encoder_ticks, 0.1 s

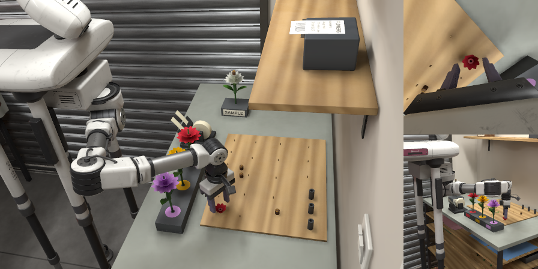R joints 76 99 -96 118 -85 80 -105, 652 -129 48, 0 0 -100, -56 -83 0, 53. Torso joints 636. Base. Camera 910 -976 997, -26 76 -60, 96 25 -10
2910,3176,951,3389,1083,2961,853,53,636,0,0,2048

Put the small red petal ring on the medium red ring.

2912,3169,945,3390,1075,2953,846,53,636,0,0,2048
